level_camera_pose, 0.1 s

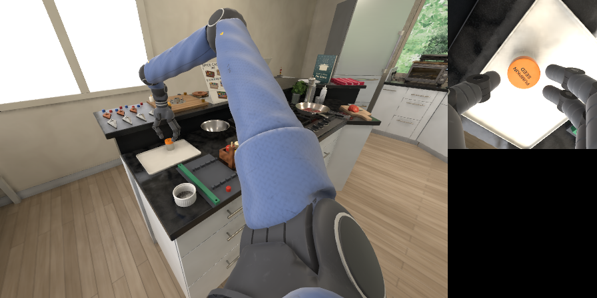R -322 458 885, -1 100 0, 97 1 -23, 57, tips 0 -40 176, 15 39 178, -15 39 178. Base. Head -59 31. Camera 543, 0 52 85, 100 0 0
R420615471499600500597501477057t500500500i500500500m500500500 B500500500 E500500

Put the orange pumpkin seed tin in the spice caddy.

R420619472499600500597501477042t500510500i500490500m500489500
